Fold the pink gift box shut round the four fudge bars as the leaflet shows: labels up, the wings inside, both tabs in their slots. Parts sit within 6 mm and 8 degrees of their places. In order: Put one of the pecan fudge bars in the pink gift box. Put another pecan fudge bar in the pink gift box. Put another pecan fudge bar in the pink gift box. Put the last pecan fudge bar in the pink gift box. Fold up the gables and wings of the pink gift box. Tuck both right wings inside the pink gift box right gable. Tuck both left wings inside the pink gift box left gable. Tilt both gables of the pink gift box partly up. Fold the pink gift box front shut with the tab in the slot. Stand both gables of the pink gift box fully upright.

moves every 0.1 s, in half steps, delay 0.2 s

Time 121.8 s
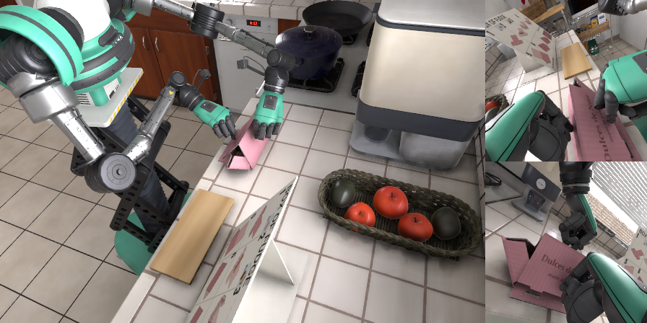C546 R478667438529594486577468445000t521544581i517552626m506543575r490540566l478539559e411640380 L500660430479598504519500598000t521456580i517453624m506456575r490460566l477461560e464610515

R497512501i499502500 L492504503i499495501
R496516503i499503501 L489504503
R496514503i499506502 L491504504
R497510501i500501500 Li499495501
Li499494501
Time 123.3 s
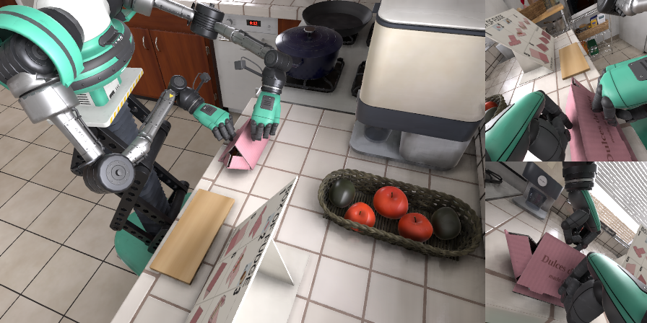C546 R478670438529594485577468445000t521544581i518544622m506543575r490540566l478539559e409640381 L498661431479598504519500598000t521456580i516448626m506456575r490460566l477461560e463611517

R500504500i499503501 Li501504498
R500504500i500502501 L499506502i500503499
R500504500i500501500 Li500504499
hold
Ri500501500
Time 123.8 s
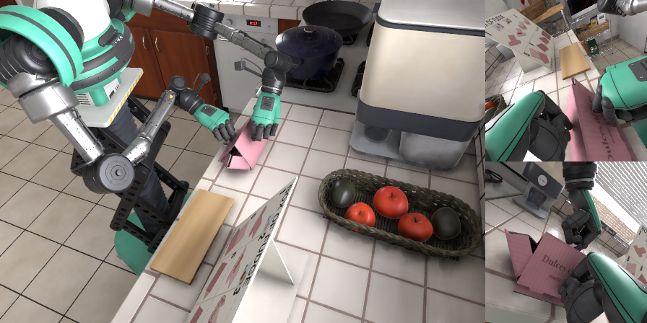C546 R478671438530594486577468445000t521544581i518543622m506543575r490540566l478539559e409640381 L498661430479598503519501598000t521456580i517449625m506456575r490460566l477461560e463611516

Li500503499
Li500504499
R503498499i499501501 L499502502
R504496500 L501500503i501504499
R505496498i499500500 L502498501
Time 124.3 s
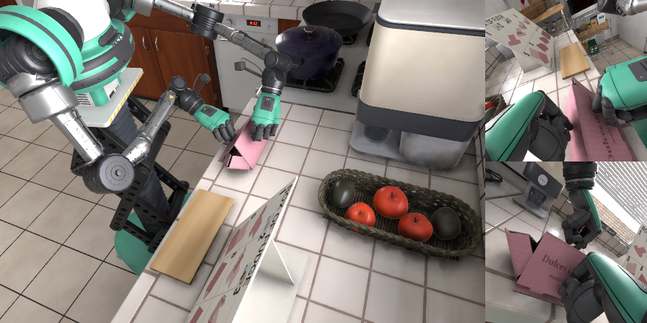C546 R478671438529594486577468445000t521544581i519542621m506543575r490540566l478539559e409640381 L498662430479598503519501598000t521456580i517451625m506456575r490460566l477461560e463611516

R505498498i500501500 L502496501i500502499
Ri500501500
R503500499
hold
Ri499501501
hold
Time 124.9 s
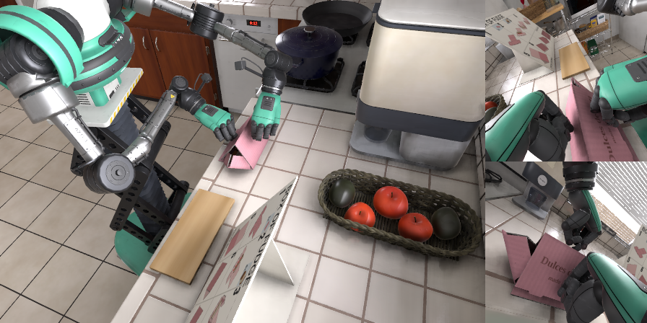C546 R479670437529594486577468445000t521544581i519539620m506543575r490540566l478539559e410640381 L498661430479598504519500598000t521456580i518454624m506456575r490460566l477461560e463611516

R503502499 Li500500501
R505502498
R505504498
R505504498i499503501
Li500499500
Ri499503501
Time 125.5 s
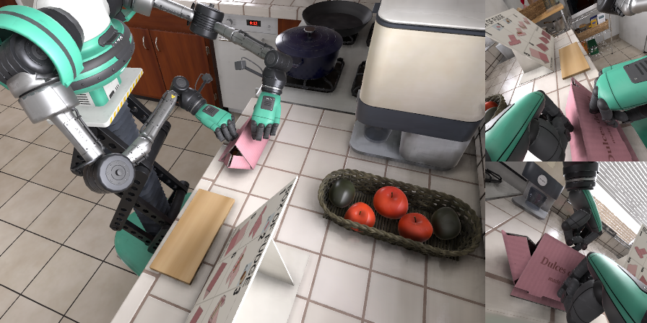C546 R479671437530594485577467445000t521544581i519538620m506543574r490540566l478539559e410640381 L498661431479598504519500598000t521456580i517454624m506456575r490460566l477461560e463611516

Rm500501500
hold
Li499498501
R504504497
R506504497 Li499497501
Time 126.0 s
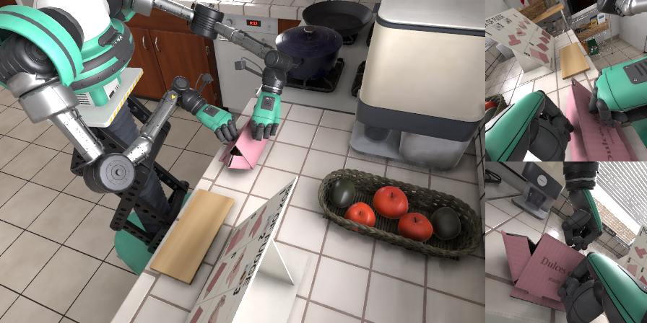C546 R479671437530594485577467445000t521544581i519539620m506543574r490540566l478539559e410640381 L498661431479598504519500598000t521456580i518454624m506456575r490460566l477461560e463611516

R507502495i500501501
R509502496 Li499497501
hold
Ri500501500
Rm500501502
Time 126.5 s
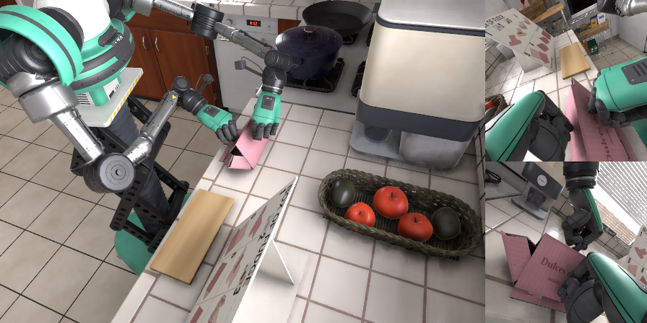C546 R480671437530594485577467445000t521544581i519539621m506543573r490540566l478539559e410640380 L499661431480598504519500598000t521456580i517452624m506456575r490460566l477461560e463611516

hold
Ri499505503m500502502
Ri498506503
R505504496i498507503
R506504497i498508503m499502502 L496504498
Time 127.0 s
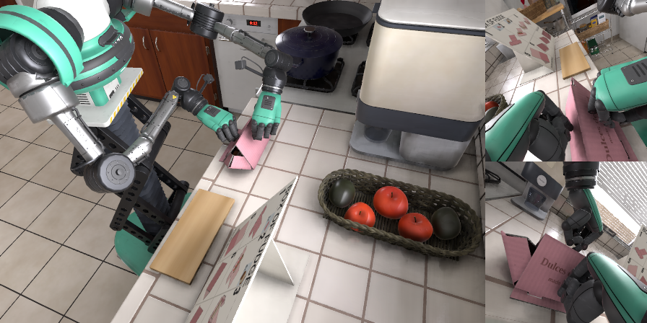C546 R480671437530594485577467445000t521544581i519539621m507543574r490540566l478539559e410640381 L499661431480598504519500598000t521456580i517452625m506456575r490460566l477461560e463611516

R507506495i498509503e506494497
L496504500502502501500
hold
R504502497i498509504m500501502 L499502497
R500498500 L503500495
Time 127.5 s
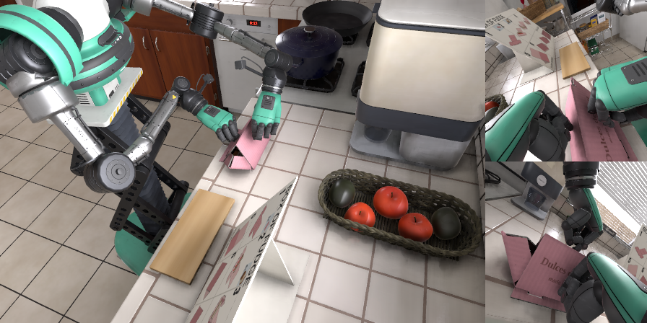C546 R480671437530594485577467445000t521544581i519541621m506544574r490540566l478539559e411639380 L499661431480598504520500598000t521456580i517451625m506456575r490460566l477461560e463611516

R495496502i498508503 L507498495
R492494503i498505502m500499500 L506496497i500501500
Ri499504501m500499499 L504496497
Ri500500501m500499498
R497498501i500500501 Li500501500
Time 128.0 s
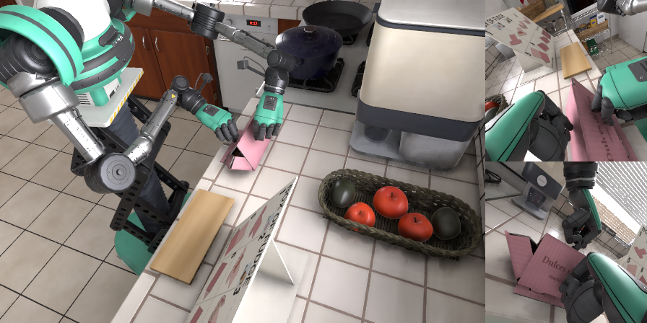C546 R479670437530594485577467445000t521544581i517549624m506544576r490540566l478539559e410640380 L500660430479598504520500598000t521456580i517451625m506456575r490460566l477461560e464610514

hold
Ri500498500
hold
R495496502
R491492504
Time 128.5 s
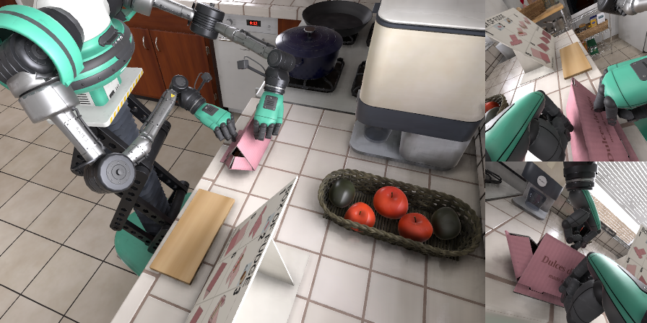C546 R479670437529594485577468445000t521544581i517548624m506544574r490540566l478539559e410640380 L500660430479598504520500598000t521456580i517453624m506456575r490460566l477461560e464610514

Ri500499500
R496498503
Ri500500501
hold
R501496498502500501500 L500494500
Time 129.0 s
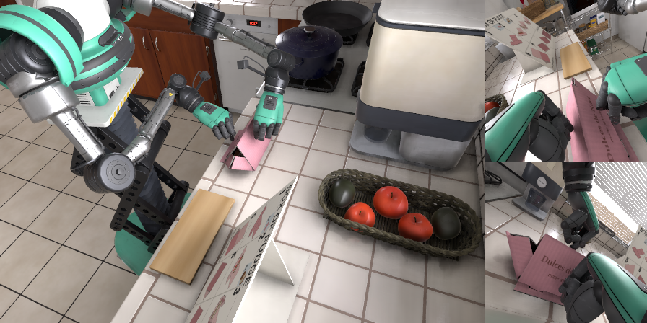C546 R477669438529594485577467445000t521544581i517547624m506544574r490540566l478539559e410640380 L500660430479598504520500598000t521456580i517453624m506456575r490460566l477461560e464610514

R501484489504498505500 L503470499e508484506
R503470481510498507500 L504446500500496500500e511476514
R505460473512496511500 L511444514499486502500
R506456471514496512500 L513458531495478504500
R507456470514494512500 L516476551494470508500
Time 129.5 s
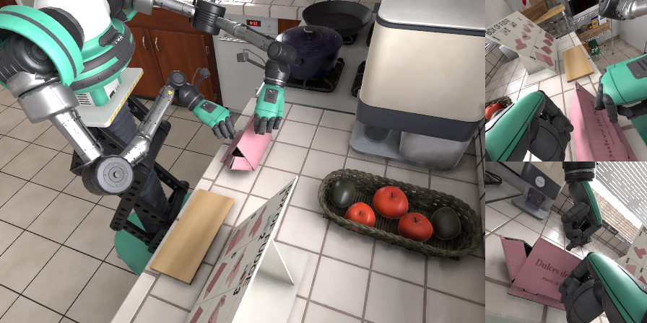C546 R478665435526596490579473445000t521544581i517547624m506544574r490540566l478539559e410639378 L500653430479598504518500598000t521456580i517453624m506456575r490460566l477461560e465607515

R504460466515494510500 L518488561493464510500
R501470455517492507500e475476444 L519494564494460511500
R498480443520490501500e457466426 L520494562494462511500
R495488432520488497500 L518494561493462510500
R492492428521486495500 L516494560493462510500
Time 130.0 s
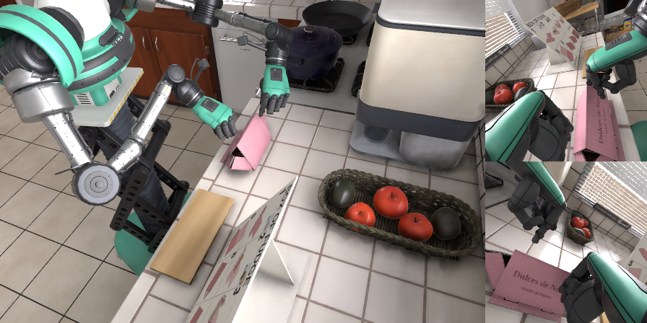C546 R479656426518598505584488447000t521544581i517547624m506544574r490540566l478539559e407635368 L505648443473596492488505599000t521456580i517453624m506456575r490460566l477461560e462608532

R492494428522486496500 L513500561494462511500
R494494429522488496500 L513506558493462510500
R495498432521488495500 L507512547489462508500
R495502436521488495500 L504514536484464505500e460504556
R494508447519490490500 L500518530482464504500
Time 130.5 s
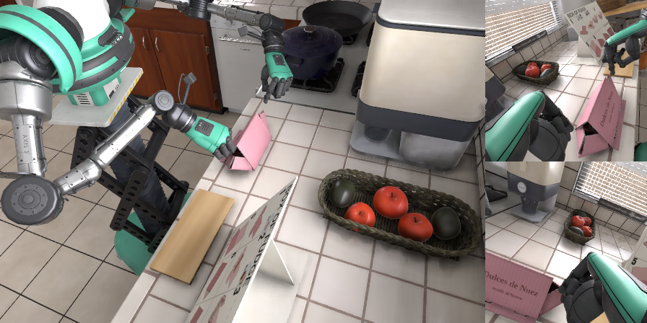C546 R477654409519595526589494456000t521544581i517547624m506544574r490540566l478539559e390620347 L509648458471592475454509589000t521456580i517453624m506456575r490460566l477461560e454610549

R492512460515492485500 L499522529482464504500
R492512471513494480500 L496524525482464504500
R492514476511496479500 L496526525482464504500
R492516480509498478500e478464491 L496526525483464502500
R491518482510498476500e484476496 L496526525481464502500
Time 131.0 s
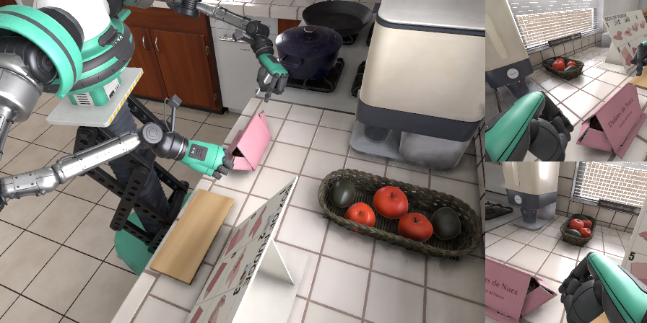C546 R476656399528587541592489462000t521544581i517547624m506544574r490540566l478539559e377599336 L509653465479586453428520567000t521456580i517453624m506456575r490460566l477461560e443611562

R490520484510496476500 L494528524480464503500
R491522486508496480500 L495526522483468502500
R496514491 L496514512490480502500
hold
L500500500
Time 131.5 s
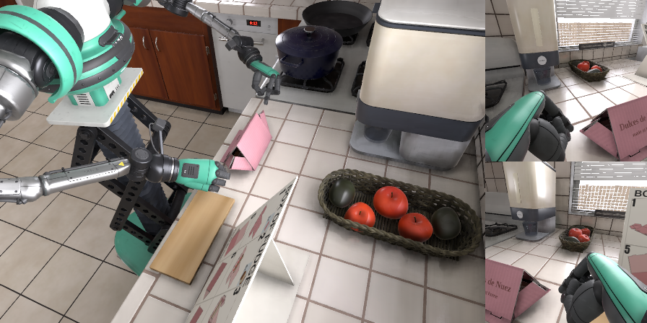C546 R475660395542577548589474463000t521544581i517547624m506544574r490540566l478539559e372594335 L509659470494576436412526539000t521456580i517453624m506456575r490460566l477461560e432612569

hold
hold
R501512507 L497514496
R504526513 L494528490
R505532516501500498500 L493534487
